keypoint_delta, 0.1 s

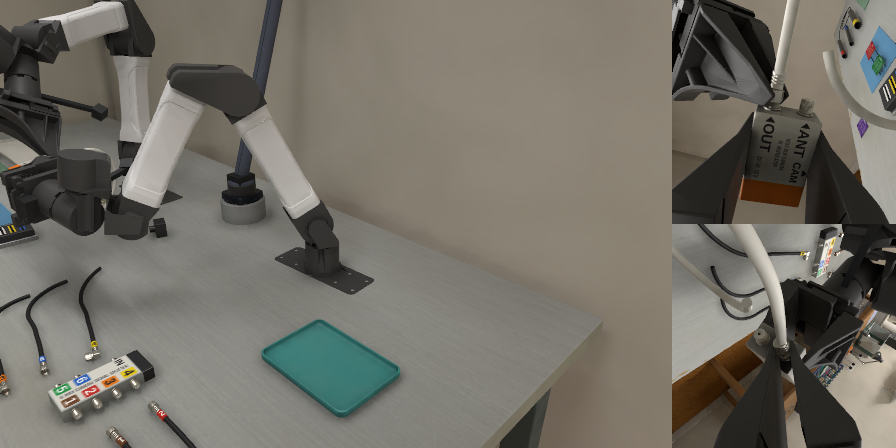R -497 284 893, 27 63 -73, 69 -66 -31, 10. L -501 302 865, -81 -11 57, -8 99 8, 44. Camera 495, 0 42 91, 100 0 0

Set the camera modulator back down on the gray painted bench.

R475533508556441477534434486 L500500499499489497498509499
